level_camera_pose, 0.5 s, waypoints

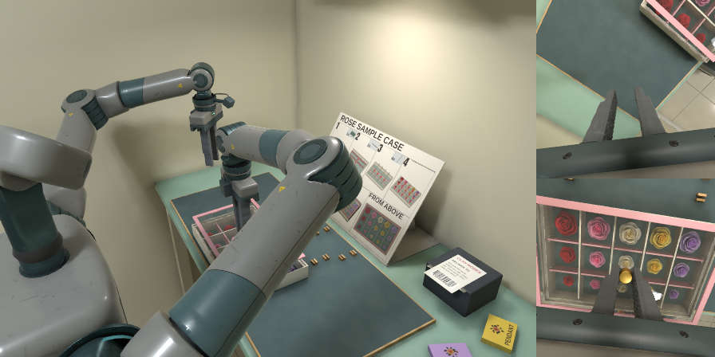R -94 631 853, 1 100 0, 45 -1 -89, 21. L -202 558 1133, 0 100 0, -31 0 -95, 30. Base. Camera 727, -2 49 87, 100 5 0
R477658463501600500545499411021 L449640533500600500469500405030 B500500500

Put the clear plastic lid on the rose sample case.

R477661463501600500545499411012 L449640533500600500470500405030
